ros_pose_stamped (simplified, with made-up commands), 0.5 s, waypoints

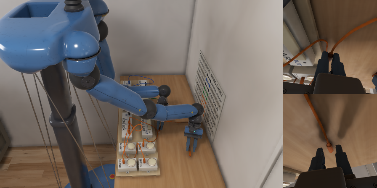R 574 -116 33, -13 -47 -88, 97 -25 -1, 25. L 416 38 52, -11 -41 -91, 97 -25 0, 10. Base. Camera 258 -972 1059, 4 80 -60, 100 -4 1
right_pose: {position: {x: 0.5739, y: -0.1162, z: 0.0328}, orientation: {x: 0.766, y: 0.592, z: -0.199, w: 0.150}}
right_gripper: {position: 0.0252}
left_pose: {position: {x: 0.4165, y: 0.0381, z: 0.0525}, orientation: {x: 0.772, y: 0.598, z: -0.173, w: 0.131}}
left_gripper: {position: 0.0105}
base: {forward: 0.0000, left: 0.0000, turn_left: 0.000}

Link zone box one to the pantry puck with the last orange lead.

right_pose: {position: {x: 0.5725, y: -0.1244, z: 0.0166}, orientation: {x: 0.754, y: 0.604, z: -0.203, w: 0.161}}
left_pose: {position: {x: 0.4163, y: 0.0384, z: 0.0526}, orientation: {x: 0.772, y: 0.598, z: -0.173, w: 0.132}}
left_gripper: {position: 0.0004}
